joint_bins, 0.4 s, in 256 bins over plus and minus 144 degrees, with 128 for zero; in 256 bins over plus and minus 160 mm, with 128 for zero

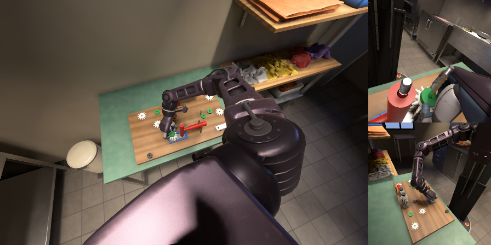R joints 56 46 -95 80 115 -64 -80, 351 -167 73, -31 -8 -95, -25 97 0, 15, tips 14 20 91, 14 58 92, 5 37 56, -9 35 51, -18 34 46. Torso joints 809. Base. Head -39 62. Camera 101 -44 711, 37 -30 -88, -64 -77 0

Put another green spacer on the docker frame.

128 128 128 128 128 128 128 68 127 122 129 126 135 129 128 128 128 128 128 128 128 128 128 128 128 128 128 128 128
